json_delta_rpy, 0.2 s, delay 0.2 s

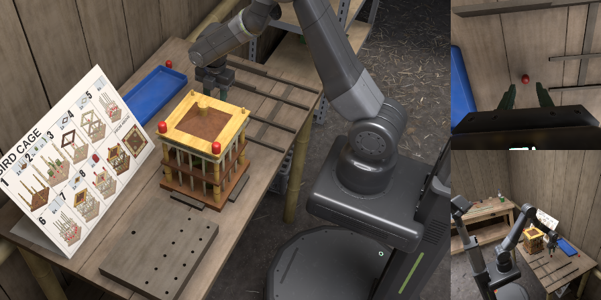R 550 -79 35, 0 0 -100, -100 1 0, 42. Base. Camera 10 929 1081, 30 -60 -75, -89 -45 0

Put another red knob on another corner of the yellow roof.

{"arm": {"position": {"x": 0.8, "y": 0.7, "z": -18.8}}}
